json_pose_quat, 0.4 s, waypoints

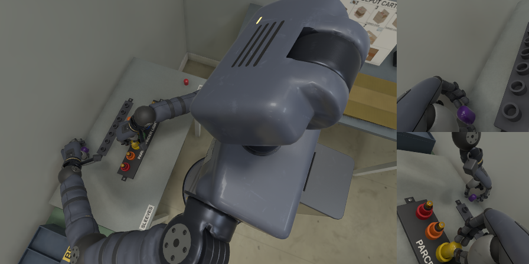R 466 47 946, 1 0 -100, 82 58 1, 7, tips 14 36 124, 24 57 125, 7 60 126, -10 40 66, -22 39 59. L 667 169 882, 21 -15 -97, -79 56 -26, 36, tips 15 -21 124, 24 -72 125, 6 -72 125, -10 -40 66, -22 -39 60. Base. Camera 96 153 1777, 14 -31 -94, -90 -44 0
{"right": {"position": [0.466, 0.047, 0.946], "rotation": [0.003, 0.460, 0.888, 0.001], "gripper": 0.007, "thumb": [0.014, 0.036, 0.124], "index": [0.024, 0.057, 0.125], "middle": [0.007, 0.060, 0.126], "ring": [-0.010, 0.040, 0.066], "little": [-0.022, 0.039, 0.059]}, "left": {"position": [0.667, 0.169, 0.882], "rotation": [0.060, -0.457, 0.880, -0.115], "gripper": 0.036, "thumb": [0.015, -0.021, 0.124], "index": [0.024, -0.072, 0.125], "middle": [0.006, -0.072, 0.125], "ring": [-0.010, -0.040, 0.066], "little": [-0.022, -0.039, 0.060]}, "base": [0.000, 0.000, 0.000]}

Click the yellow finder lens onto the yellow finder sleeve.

{"right": {"position": [0.467, 0.046, 0.945], "rotation": [0.002, 0.461, 0.888, 0.000], "gripper": 0.029, "thumb": [0.015, 0.024, 0.125], "index": [0.024, 0.068, 0.126], "middle": [0.007, 0.068, 0.126], "little": [-0.021, 0.039, 0.060]}, "left": {"position": [0.668, 0.169, 0.881], "little": [-0.021, -0.040, 0.059]}}
